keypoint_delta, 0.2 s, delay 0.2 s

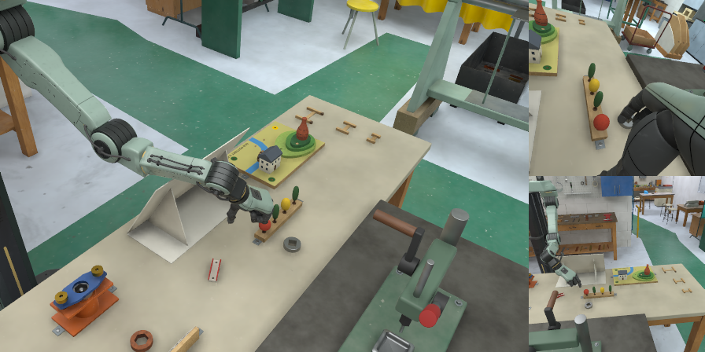R 30 987 1051, -15 97 21, 95 8 32, 60, tips 19 2 149, 20 110 150, 8 52 90, -14 48 79. Base. Camera 1121, 5 62 78, 100 -8 0

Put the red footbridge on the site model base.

R453535395496488553512491525t500500500i500499500m500500500r500500499 B500500500
